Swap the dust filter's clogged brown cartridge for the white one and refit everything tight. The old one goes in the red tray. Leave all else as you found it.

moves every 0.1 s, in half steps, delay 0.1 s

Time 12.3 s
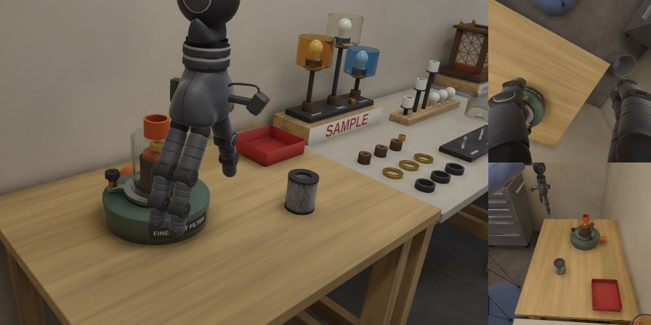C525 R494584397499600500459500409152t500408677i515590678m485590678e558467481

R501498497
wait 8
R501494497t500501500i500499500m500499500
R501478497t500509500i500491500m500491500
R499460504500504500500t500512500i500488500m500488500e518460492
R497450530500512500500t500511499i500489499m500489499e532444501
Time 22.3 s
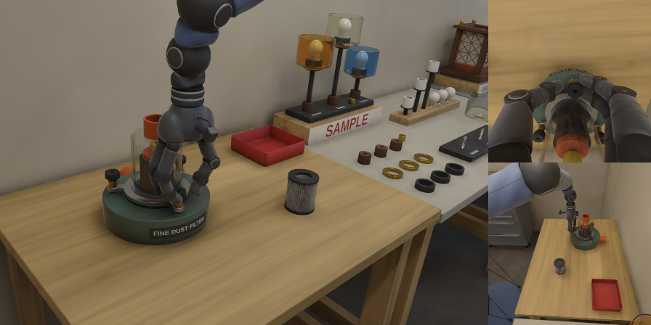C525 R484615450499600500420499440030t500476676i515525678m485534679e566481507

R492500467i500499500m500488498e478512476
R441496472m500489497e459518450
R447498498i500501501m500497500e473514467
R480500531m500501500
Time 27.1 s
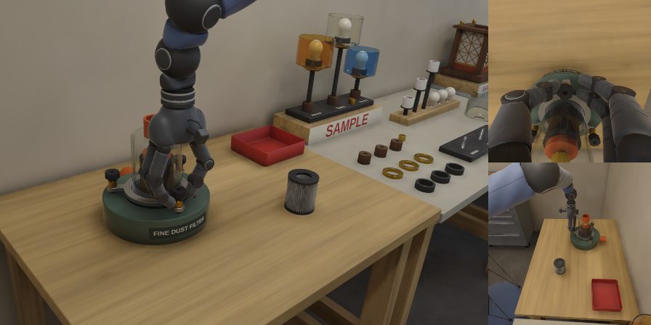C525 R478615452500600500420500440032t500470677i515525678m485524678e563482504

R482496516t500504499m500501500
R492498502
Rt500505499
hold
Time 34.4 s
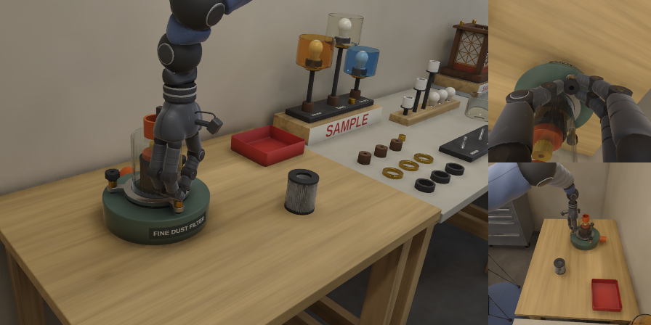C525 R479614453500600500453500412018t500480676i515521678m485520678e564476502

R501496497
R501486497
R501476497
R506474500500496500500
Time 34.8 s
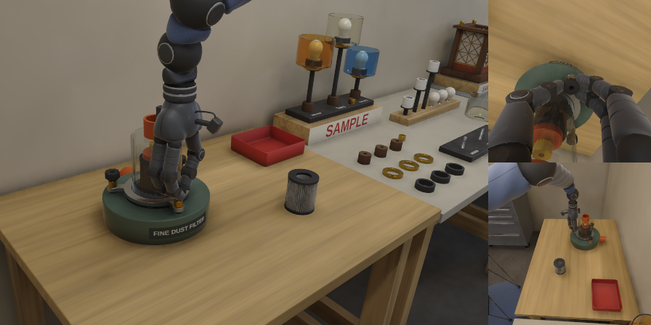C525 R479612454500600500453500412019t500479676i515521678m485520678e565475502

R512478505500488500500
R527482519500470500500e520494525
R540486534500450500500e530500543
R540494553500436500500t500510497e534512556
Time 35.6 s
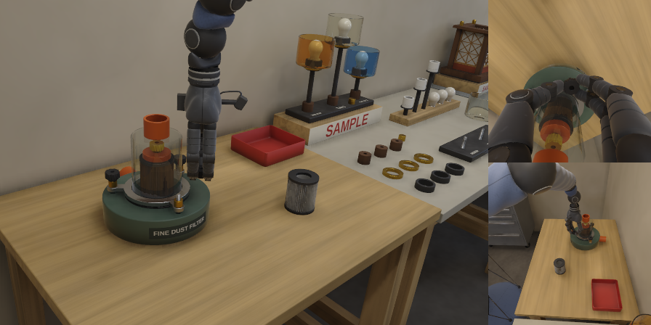C525 R489612470499600500517500402018t500480676i515521678m485520678e576478518

R500550519502480499500e491552518
R501536504503492501500t500510496i500490497m500492497e493550517
R502518499t500506498i500494498m500496498e496538514
R501506497t500502499i500498499m500498499e498522507
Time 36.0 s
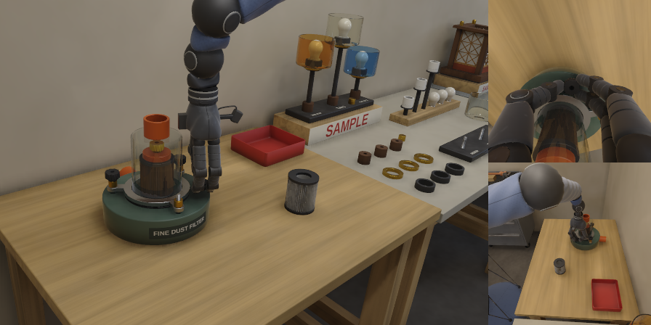C525 R488622475500600500532500405018t500480676i515521678m485520677e575487521

R501500496500500500500t500499500i500501500m500501500
Rt500498500i500502500m500502500
R501496497t500497500i500503500m500503500
Rt500496500i500504500m500504500
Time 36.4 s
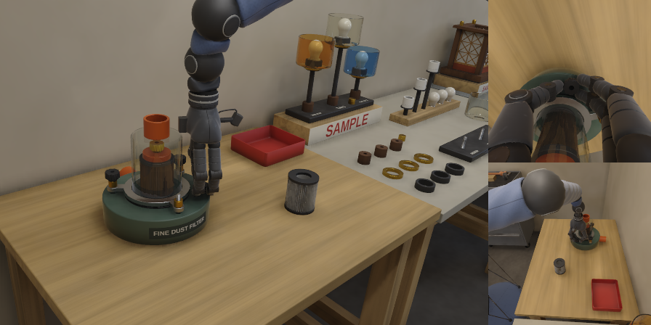C525 R488623475500600500532500405023t500477676i515523678m485522677e575488522

Rm500504500
Rt500497500
hold
Rt500498500i500501500
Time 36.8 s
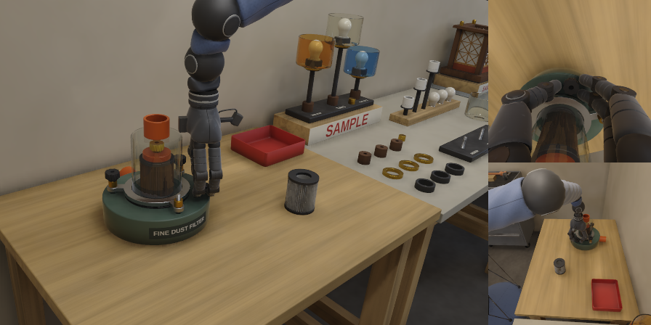C525 R488623475500600500532500405032t500472676i515527678m485526677e575488522

hold
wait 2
R501472497
R500450500
R500446508500496500500
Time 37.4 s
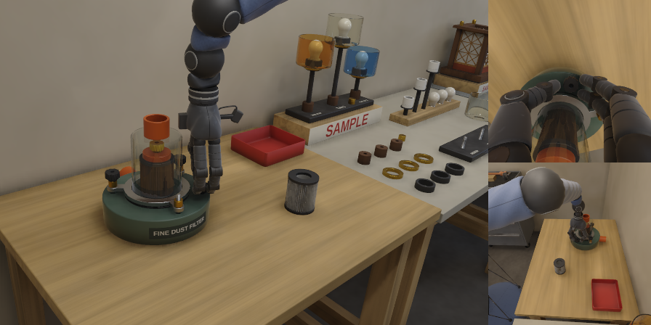C525 R488618475500600500532500405032t500472676i515527678m485526677e576485522

R498456520500490500500
R487454538500478500500
R473450555500468500500e508468491
R454458561500462500500e494490489
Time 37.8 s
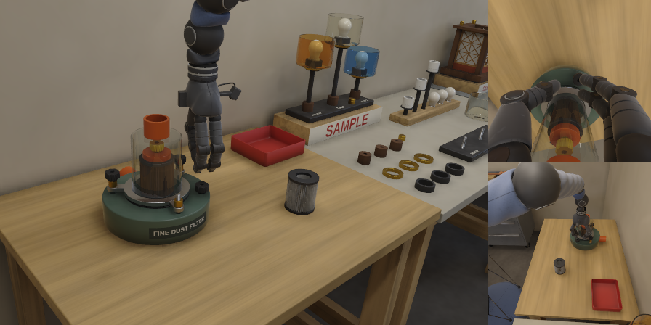C525 R485608484500600500546500411032t500472676i515527678m485526677e579478522

R441476554500460500500e477518486
R447492540500466500500e471522480
R460496521503478501500
R481498506503488501500
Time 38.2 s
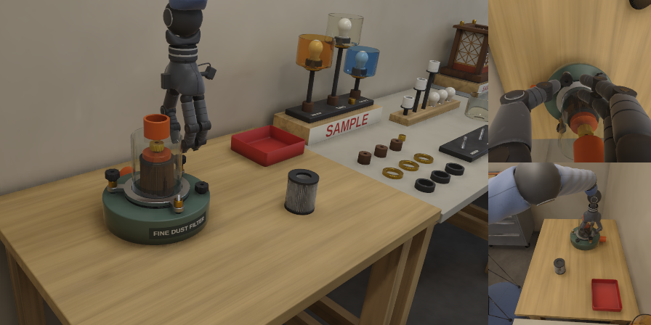C525 R474605493500600500566499425032t500472676i515527678m485526677e575480518

hold
R503496497
hold
hold
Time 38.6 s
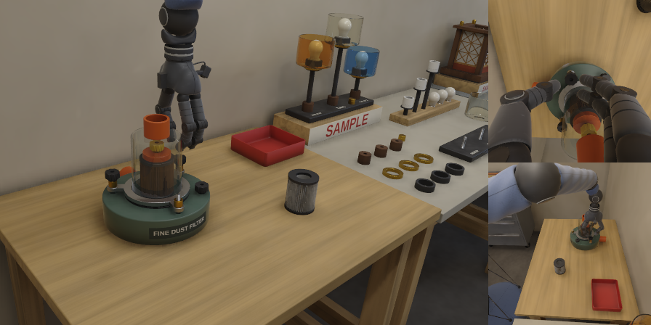C525 R474605493500600500568500426032t500472676i515527678m485526677e575480518

hold
R501522496
R503546495
R503550497
R501536497t500503500i500496500m500497500
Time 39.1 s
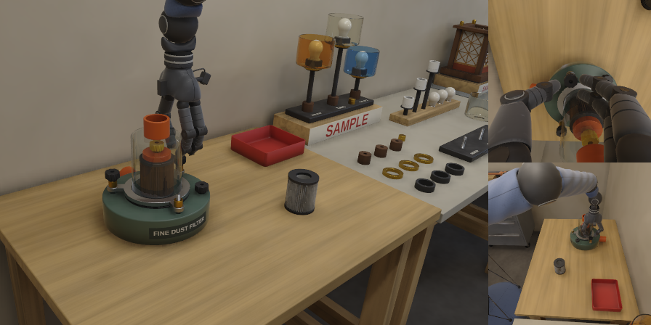C525 R474612493500600500568500426032t500472676i515527678m485526677e573485518

R501518497t500507500i500494500m500494500
Rt500508498i500493498m500494499
R501496497t500502500i500497500m500499500
Rt500499501i500500501
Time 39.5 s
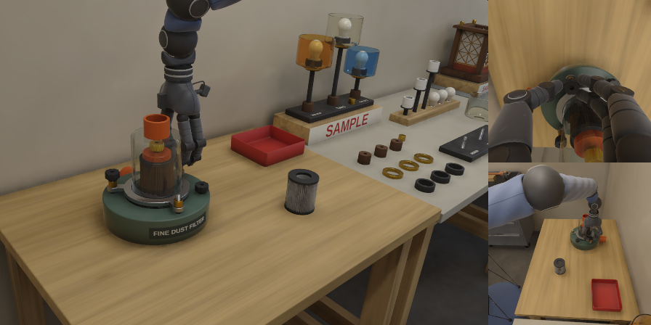C525 R474616493500600500568500426022t500477676i515522677m485522677e572487519

Rt500513496i500490497m500491497
Rt500527488i500479492m500480493
Rt500528487i500478491m500479492
R501496497500496500500t500524489m500482494
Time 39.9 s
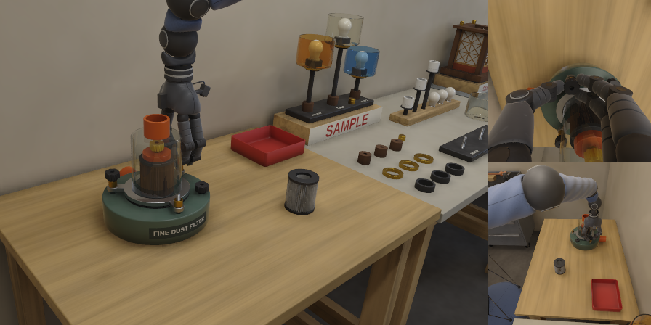C525 R473616493500600500568500426017t500480675i515520677m485519677e572487519

R501496496500476500500e497518505
R501496496500456500500
R501496497500446500500t500525488i500478491m500482493e494504495
R501496497501448502500t500527487i500477491m500480492e497516505
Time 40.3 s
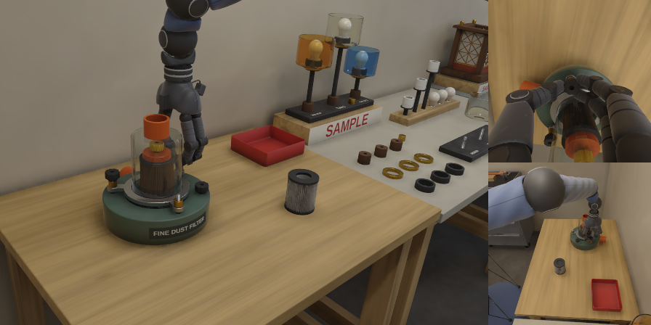C525 R473616493500600500585500448017t500480675i515520677m485519677e572487519

R501496497501468502500t500530484i500474489m500477490
R501496497500488500500t500532483i500473488m500476489
Rt500533482i500472488m500475489
R501496497
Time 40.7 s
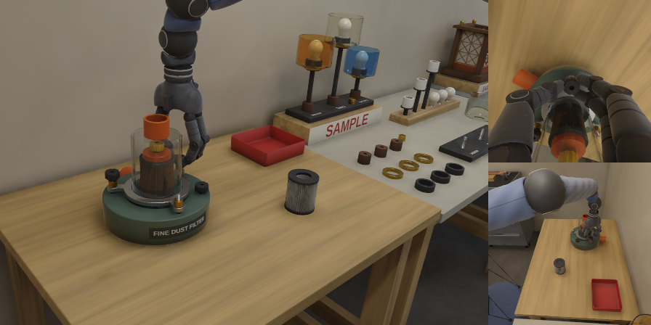C525 R473616493500600500592500461016t500481675i515520677m485518677e572489520

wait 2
Rt500518493i500485495m500487496
Rt500501500i500499500m500499500
Rt500499500i500501500m500501500
Rt500498500i500502500m500502500
Rt500498499i500502499m500502499
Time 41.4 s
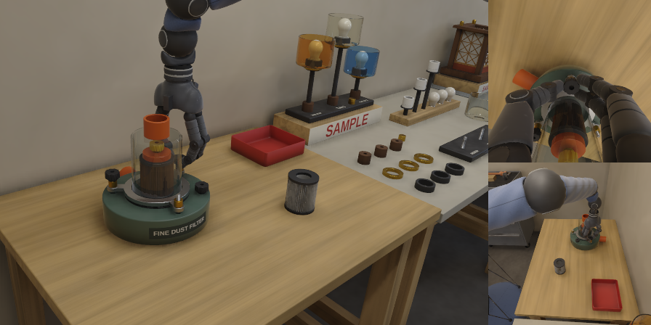C525 R473616493500600500592500461022t500477676i515523678m485521677e573488520

hold
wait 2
R505496490
R511496474
R514496464t500501500
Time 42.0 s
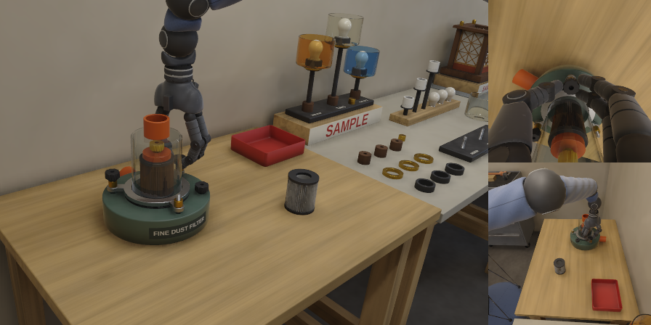C525 R474616492500600500592500461025t500475675i515524677m485522676e573488520

R517498461
R503498482t500506498
R471498520t500508498
R467498548
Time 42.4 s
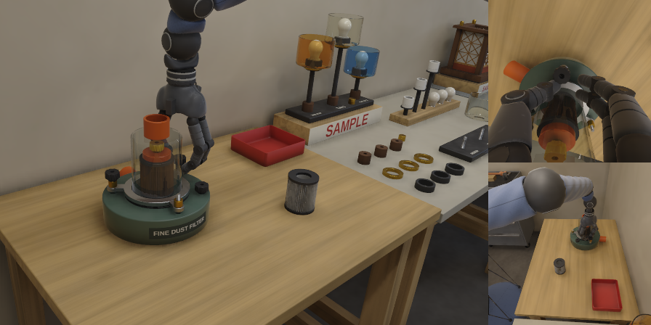C525 R474615487500600500592500461025t500475675i515524677m485522676e571489518

R498500553t500502500
R517498553t500499501i500492499
R512498559t500498501i500493499
R521498533i500498500m500488498
